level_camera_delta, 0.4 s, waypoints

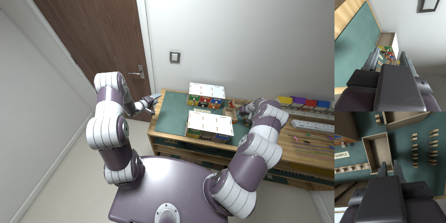R 567 716 499, 6 94 34, 98 0 -19, 21. L -70 590 549, 62 31 72, 39 -92 6, 60. Base. Camera 833, 0 81 59, 100 0 0

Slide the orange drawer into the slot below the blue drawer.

R501552498500500500500 L500500500500500500500 B500500500
